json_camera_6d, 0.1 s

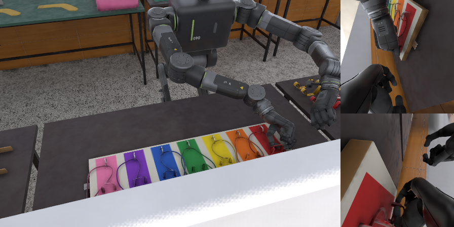R 402 130 943, -10 96 -25, 98 6 -18, 2, tips 16 34 106, 18 57 109, 7 45 63, -10 43 56, -22 42 51. L 569 55 947, 33 94 -2, 89 -31 34, 13, tips 18 -27 106, 18 -66 108, 6 -44 74, -10 -40 66, -21 -40 59. Base. Camera 748, -1 -76 -65
{"right": {"position": [0.402, 0.130, 0.943], "rotation": [0.163, 0.262, 0.951, 0.981, 0.060, -0.185], "gripper": 0.002, "thumb": [0.016, 0.034, 0.106], "index": [0.018, 0.057, 0.109], "middle": [0.007, 0.045, 0.063], "ring": [-0.010, 0.043, 0.056], "little": [-0.022, 0.042, 0.051]}, "left": {"position": [0.569, 0.055, 0.947], "rotation": [-0.313, 0.135, 0.940, 0.889, -0.306, 0.340], "gripper": 0.013, "thumb": [0.018, -0.027, 0.106], "index": [0.018, -0.066, 0.108], "middle": [0.006, -0.044, 0.074], "ring": [-0.010, -0.040, 0.066], "little": [-0.021, -0.040, 0.059]}, "base": [0.000, 0.000, 0.000]}

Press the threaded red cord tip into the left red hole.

{"right": {"position": [0.402, 0.131, 0.942], "rotation": [0.163, 0.263, 0.951, 0.981, 0.059, -0.185], "gripper": 0.009, "thumb": [0.016, 0.028, 0.107], "index": [0.017, 0.064, 0.109], "middle": [0.007, 0.045, 0.065], "ring": [-0.010, 0.042, 0.058], "little": [-0.022, 0.041, 0.052]}, "left": {"position": [0.569, 0.055, 0.947], "rotation": [-0.313, 0.136, 0.940, 0.889, -0.306, 0.341], "gripper": 0.013, "thumb": [0.017, -0.027, 0.106], "index": [0.018, -0.066, 0.107], "middle": [0.006, -0.043, 0.074], "ring": [-0.010, -0.041, 0.066], "little": [-0.021, -0.040, 0.059]}, "base": [0.000, 0.000, 0.000]}
